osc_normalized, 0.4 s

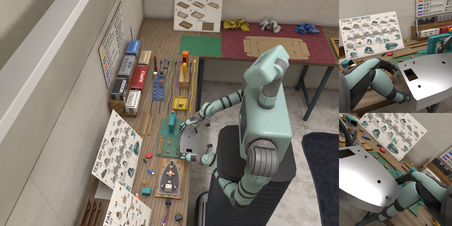R 314 -282 43, 8 14 -99, 99 8 9, 81, tips 13 -10 103, 20 89 105, 5 90 105. L 299 -101 37, 16 -57 -80, -98 -16 -9, 64, tips 12 -1 104, 20 -77 105, 5 -78 105. Base. Camera 275 881 1487, 9 -67 -74, -99 -12 -1

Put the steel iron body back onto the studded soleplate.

[0.000, 0.000, 0.000, 0.000, 0.000, 0.000, -1.00, 0.000, 0.025, 0.000, 0.000, -0.018, 0.003, 0.000, -0.012, 0.000, 0.002, -0.001, -0.018, 0.000, 0.000, 0.000, -0.59, 0.000, 0.000, 0.000, 0.000, 0.000, 0.000, 0.000, 0.000, 0.000, 0.000, 0.000, 0.000]
